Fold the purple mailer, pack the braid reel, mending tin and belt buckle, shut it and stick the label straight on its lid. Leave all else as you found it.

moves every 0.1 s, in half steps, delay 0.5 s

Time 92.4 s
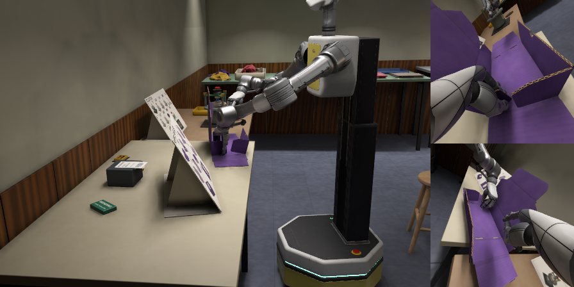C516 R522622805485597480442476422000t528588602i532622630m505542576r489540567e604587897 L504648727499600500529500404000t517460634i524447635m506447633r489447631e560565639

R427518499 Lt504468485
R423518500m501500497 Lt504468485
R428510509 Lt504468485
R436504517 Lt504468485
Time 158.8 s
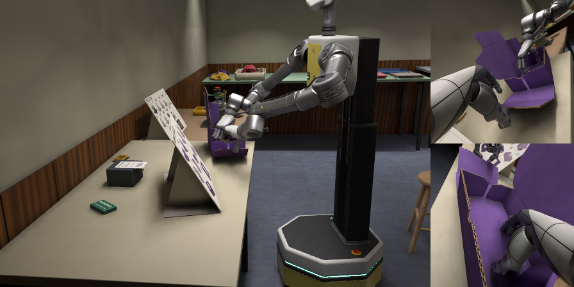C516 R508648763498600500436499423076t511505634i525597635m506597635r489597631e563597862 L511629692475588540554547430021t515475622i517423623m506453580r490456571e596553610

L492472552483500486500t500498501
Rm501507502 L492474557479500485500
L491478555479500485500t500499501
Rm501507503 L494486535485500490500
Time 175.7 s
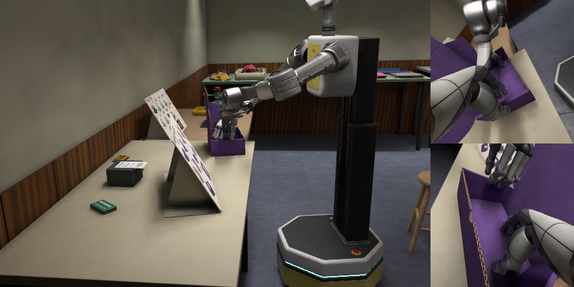C516 R508648763498600500436499423075t511505634i525597635m506597636r489597631e564597862 L516627723501600493517493402026t515470634i525428635m507428635r489428631e563554631

Rt501507500 L500522500
L500522500
Rt501506500 L499528498m500498502
L501534496
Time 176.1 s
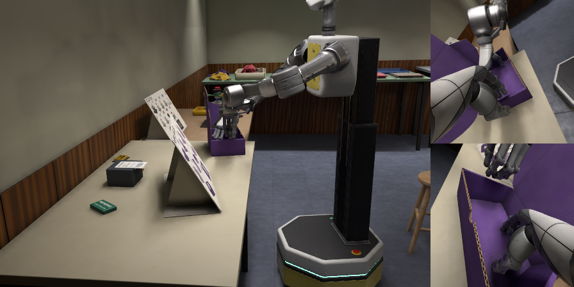C516 R508648763498600500436498423075t511505634i525597635m506597636r489597631e564597862 L516627720501600493518493402026t515470634i525428635m507428635r489428631e565553628

Rt501505500 L500534494
Rm500502501 L502532491
Rt501504500 Lm500492508
Lm500490509
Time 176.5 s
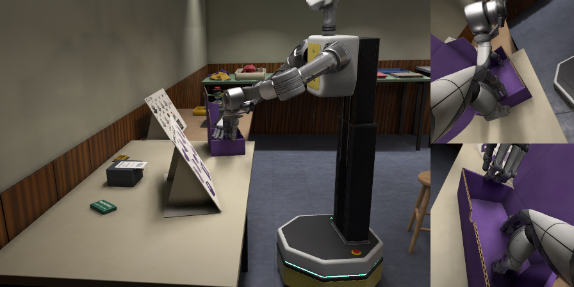C516 R508648763498600500436499423075t511506634i525597635m507598635r489597631e563597862 L516630721500600494517494402023t515470634i525428635m506434630r489428631e565555629

Rt500503501m500501502 Lm500489510
Lm500487511
Rm500501502 Lm500486511
Rm500501502 Lm501485511
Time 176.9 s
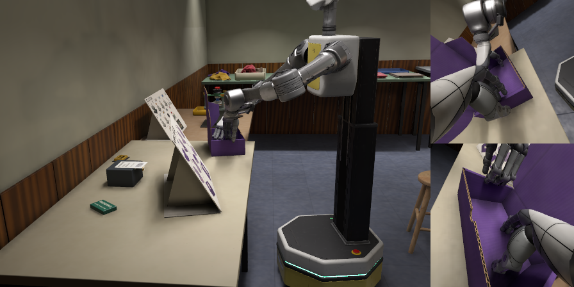C516 R508648763499600500436499423075t511506633i525597635m507599635r489597631e563597861 L516631722499600495517495402022t515470634i525428635m506436628r489428631e565556629

hold
L500528487t500502500i500498500m501483510r500498500
Rm500501501 L500512487t499505500i500495500m500477510r500495500
Rt500503500m500500501 L500492487t499508500i500491500m500472510r500491500
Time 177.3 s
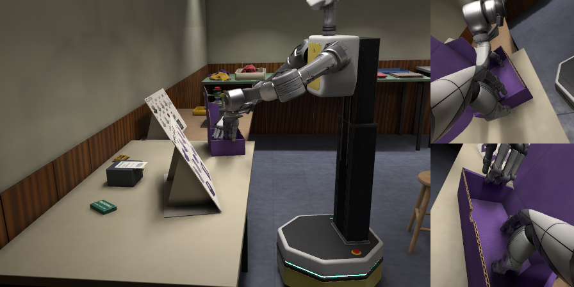C516 R508648763499600500436499423075t511506634i525597635m507598635r489597631e563597861 L516630721499600495517495402022t515471634i525428635m506435629r489428631e565556629

L499476488498496494500t498510500i500490500m500465508r500489500e498474494
Rm500501502 L497466488500492494500t498511500i500489500m500465504r500489500e502470491
L495464485504484493500t498510500i500490500m500492497r500490500e509474487
Rt501506501 L494474479509472489500m500506497r500494500
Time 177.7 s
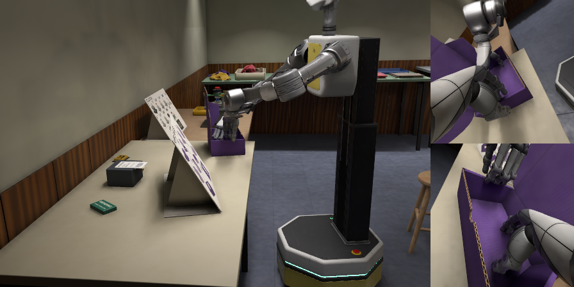C516 R508648763498600500436499423075t511506634i525597635m506597635r489597631e563597861 L516630721499600494517495402026t515472634i525426635m506433631r489426631e566555629

Rm500503502 L493482475513466486500i500497500m500512498
L491484469513464486500m500508499
L491484469511466486500m500505499
Rt501506500 L490482467511466486500m500502499
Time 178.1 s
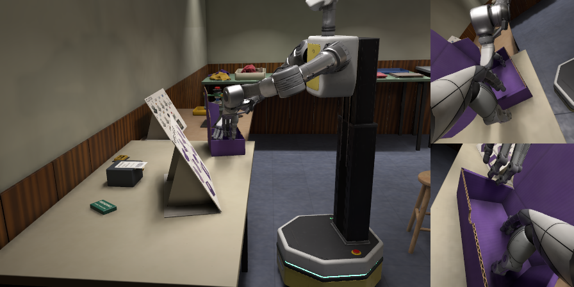C516 R508648763499600500436499423076t511504634i525596635m506596635r489597631e563597861 L516624718503600495523495403063t513485634i525413635m506397638r489413631e567550626

L488482468513464486500
L487486469513464486500
Rm501503502 L483488472513464486500
Rt501506501 L482490476513466486500
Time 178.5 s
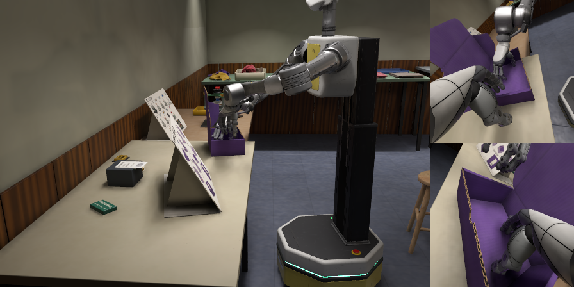C516 R508648763499600500436499423076t511504634i525596635m506596635r489597631e563597862 L514620712514599507548499412061t512488634i525410635m506410636r489410631e573549622

L479492479515466487500
L476494482517468489500
L473498485520470490500
L469500488522470491500
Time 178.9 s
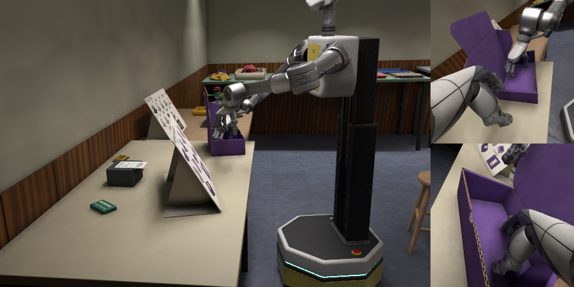C516 R508648763498600500436499423076t511505634i525596635m506597635r489597631e563597862 L512616706520596520569501427061t512488634i525411635m506410635r489410631e578547618

L469504493524470491500
Rm500503502 L465508496524470491500e502518501
L462508499524470491500
L460508499524470491500
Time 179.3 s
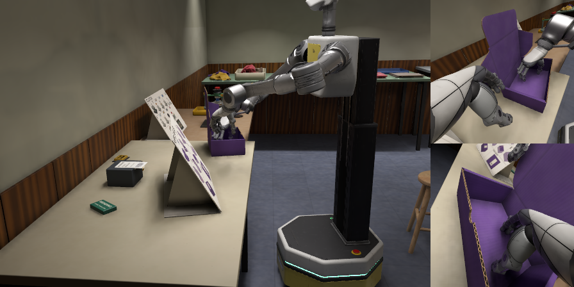C516 R508648763499600500436499423075t511505634i525596635m507597635r489597631e563597862 L508615703522591535582502442061t512488634i525411635m506410635r489410631e582548616

L462508499524470491500
L462508499524470491500
L462508499524470491500
L463508501524472491500i500498500
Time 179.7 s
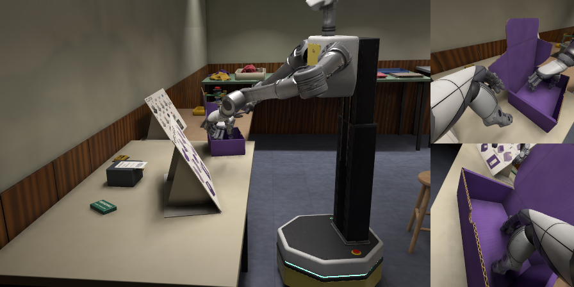C516 R508648763498600500436499423075t511505634i525596635m506597635r489597631e563597862 L499616702518581556593505464061t512488634i525411635m507412635r489410631e583552616

Rt501506500 L458508500517476493500i500497500
L452508501509482495500
L440504503496494499500i500495500
L434502503485504500500
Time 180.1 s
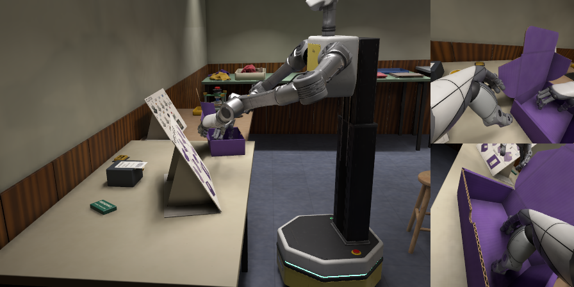C516 R508648763498600500436499423075t511505634i525596635m506597635r489597631e563597862 L491617703509568573599502485060t512488634i525413635m506410635r489410631e583558617

L453500503i500498500
L482500501494502500500i500501500
Rt501507501m501504502
hold
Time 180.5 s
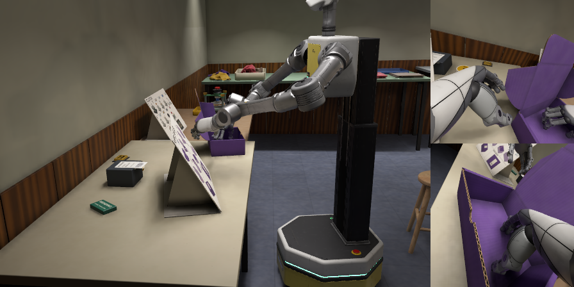C516 R508648763498600500436499423075t511505634i525596635m506597635r489597631e563597862 L481618703505565576600500494062t512488634i525410635m506410635r489410631e579563620

Li500501500
hold
L490500507
L472498517498500501500
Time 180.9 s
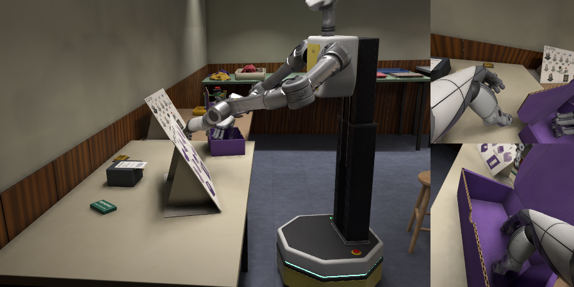C516 R508648763498600500436499423075t511505634i525596635m506597635r489597631e563597862 L477618703506568573600500492062t512488634i525410635m506410635r489410631e574561623

L471498529
L498500542498500501500
L535500540504498501500
L560502520516492499500
L568506505529486498500
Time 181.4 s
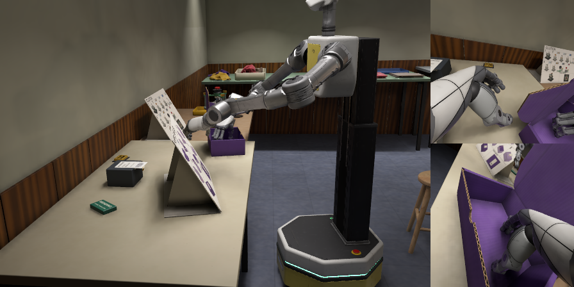C516 R508648763498600500436499423075t511505634i525596635m507597635r489597631e563597862 L475618703506569573600500492061t512488634i525410635m506410635r489410631e572562625

Rm500503502 L566508512535482500500
L558508527536480502500t500501499
L547506540534478502500t500503499
L534504552530478502500
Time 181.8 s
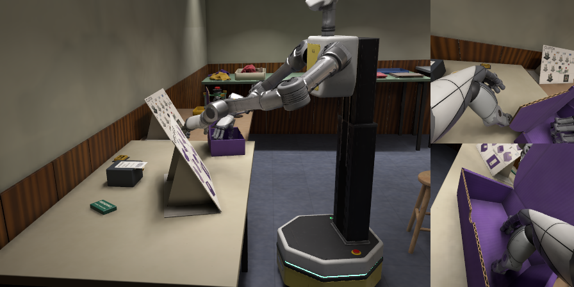C516 R508648763499600500436499423075t511505634i525596635m507597635r489597631e563597862 L477617710505568573600500493061t512488634i525410635m506410635r489410631e575566625

L519504563523476501500t499506500
L498502565515472502500t499506500
L476502561507470502500
Rt501506500 L458502550502474501500t500502501
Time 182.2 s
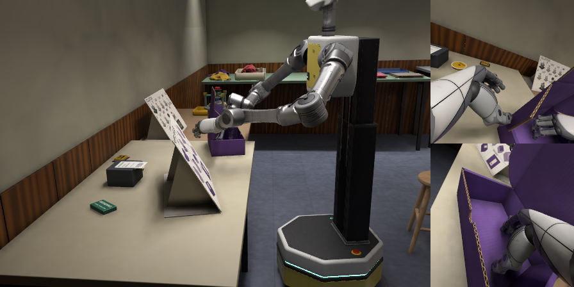C516 R508648763498600500436499423075t511505634i525596635m506596635r489597631e563597862 L489618714495550586600501505057t513484634i525410635m506410635r489410631e593588626

L446504535500480500500
Rm500504501 L452502520500486500500t500499501
L472502510t501497500
Lt501495500
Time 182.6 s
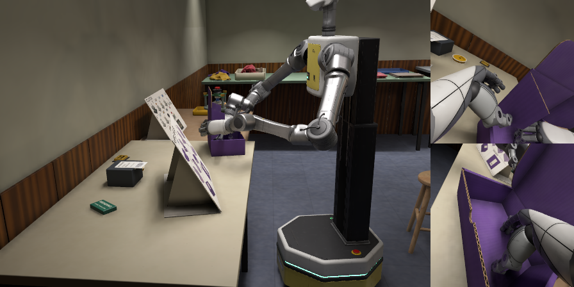C516 R508648763498600500436499423075t511505634i525596635m506597635r489597631e563597862 L491618725479538590597500522063t512490633i525410635m506410635r489410631e603614647

Lt501495500
Lt501495500
Rm501503502 Lt501494500
L510500497500502500500t501494500
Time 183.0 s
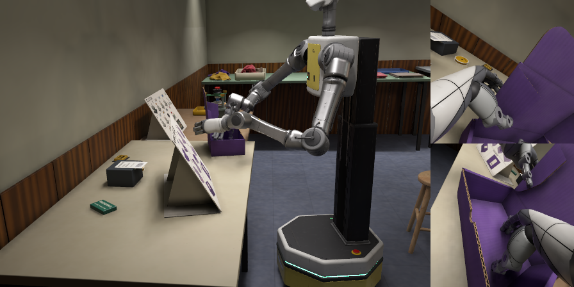C516 R508648763498600500436499423075t511505634i525596635m506597635r489597631e563597861 L481618731469538587594500533066t511493634i525410635m506410635r489410631e599620660

L531500491500506500500t501494500
L546500478500512500500
Rm500502502 L549500463502520499500e519448401
L541498448499526498500e501414375
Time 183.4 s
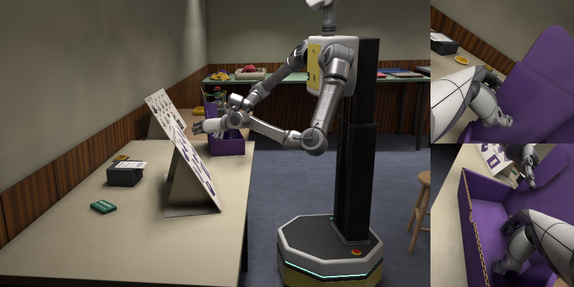C516 R508648763499600500436499423075t511505634i525597635m506598635r489597631e563597862 L481618731468538587594500534064t512491634i525410635m506410635r489410631e599621661

L531492437496526499500e486386367
L524484432489524499500t500501500e478372375
L524474434484520496500t500503500
Rt501506501 L523472450484514496500
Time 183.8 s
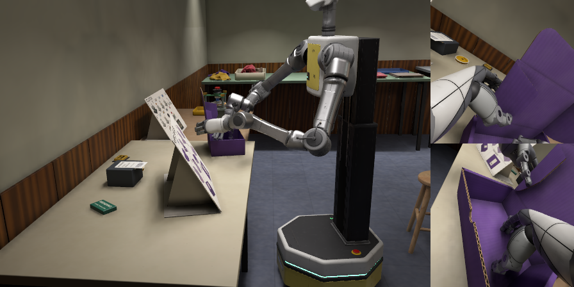C516 R508648763499600500436499423075t511506634i525597635m507598635r489597631e563597861 L488618729473538589596501529060t513486634i525410635m506410635r489410631e603616650

L515484473
Rm500502502 L504496493496504499500
hold
hold
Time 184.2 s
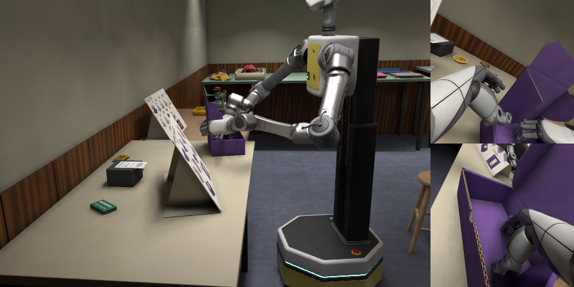C516 R508648763498600500436499423075t511505634i525597635m507597635r489597631e563597862 L495616717488542590599501512059t513485634i525410635m506410635r489410631e601594626

R502500501 L512490499490506503500t499503500i500497500m500497500r500497500
R504470499e485482505 L524482495479512508500t499507500i500494500m500494500r500494500
R508434498499502498500t500501500e476468509 L532478495472516510500t498510500i500490500m500491500r500491500
R517406501t499496499m500499499 L538476495468518512500t498511500i500489500m500489500r500489500
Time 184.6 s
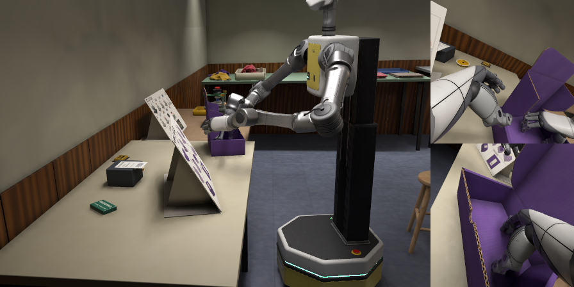C516 R508648763499600500436499423075t511505634i525597635m506597635r489597631e563597861 L497614711493547588600500508061t512488634i525410635m506410635r489410631e600586621

R531396507498500501500 L542474494468520512500t498511500i500489500m500489500r500489500
R547400519497500503500m500498498 L539476493468520512500t498511500i500489500m500489500r500489500
R558416541492502507500t500498500m500499499 L538476493470520511500t499509499i500491500m500490500r500490500
R562436563486504510500 L538476495467518510500t499506499
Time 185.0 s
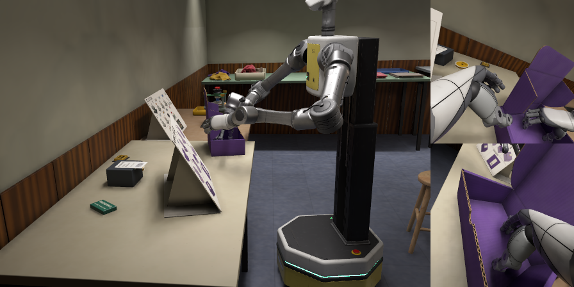C516 R508645762500600500436500423071t512510635i525597635m506599637r489597631e561594863 L500612710496555583600504502069t512492634i525406636m506406635r489406631e600580617

R539450584488510510500 L538474495467518510500
R510456599493514506500 L536470494468518512500i500498500
R485456606497516503500 L528468490468520512500
R477454605498514501500 L519466486470518511500
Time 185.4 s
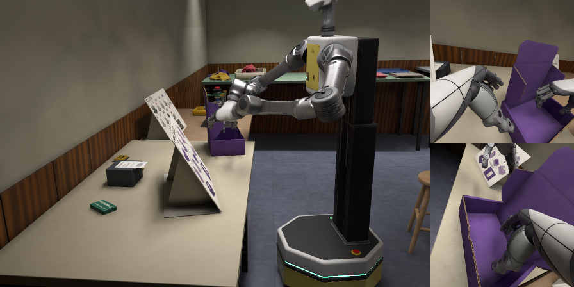C516 R515625765497600498435497424074t511506634i525597635m506597635r489597631e562588870 L507608708500572569599511488098t509506634i525391636m507393635r489392631e600567612

R471448598497514503500 L508458483473512514500i500499500
R466440591495514506500 L498448478476504518500
R462432582494514508500 L483434470480496523500
R457426575495512510500e528420538 L466424462483490526500
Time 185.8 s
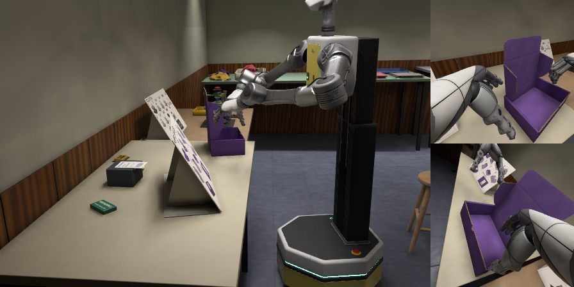C516 R520614782491599492430488429075t511505634i525597635m506597635r489597631e575581887 L515603706501586551595515473104t509510633i525389635m507388635r489387631e600555609

R454424570495512510500 L457420459487488527500
R453422568495512510500 L452418458486488525500
R453424566493514510500 L452416458486488525500
R452422564491514511500 L453416460486490525500e494470500
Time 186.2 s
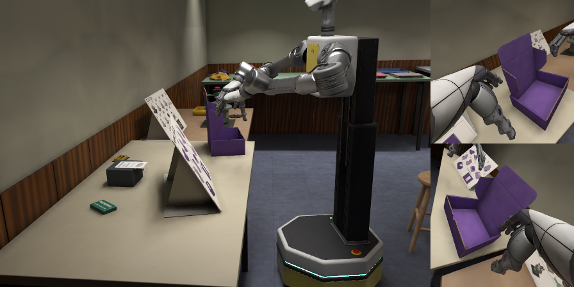C516 R512601803486598489423482438075t511505634i525597635m506597635r489597631e584566900 L514592700492594532591520464104t509510633i525387635m507388635r489387631e600545607

R450418558493514510500 L460428464488490522500
R445414547493514512500 L471442471491492519500
R441412534495516512500 L484468482
R440414522495516512500
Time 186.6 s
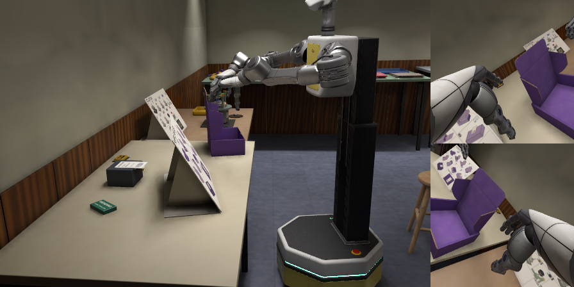C516 R503588815480597487420476445075t511505634i525597635m506597635r489597631e590550906 L505578692475594523589532468104t509510633i525387635m507388635r489387631e601539607

R448424513495514512500
R457440509497512509500
R476464505498508507500
hold
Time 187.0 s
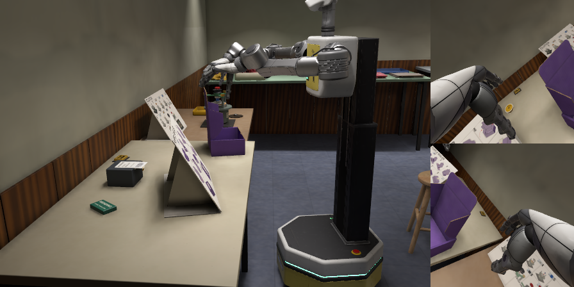C516 R490568827470594484417466456075t511505634i525597635m506597635r489597631e590542907 L496564684460591514586542471104t509510633i525387635m507388635r489387631e601535607

hold
hold
hold
hold
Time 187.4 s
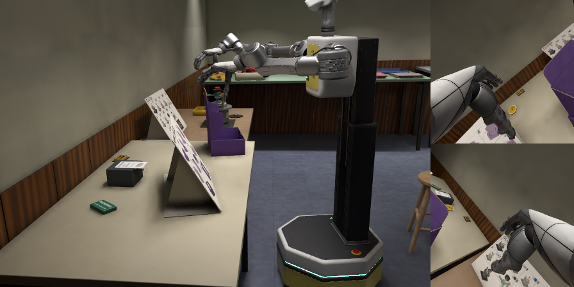C516 R481557829464592484416460463075t511505634i525597635m506597635r489597631e584542905 L496564684460591514586542471104t509510633i525387635m507388635r489387631e601535607

hold
R504498501 L504498499
hold
hold
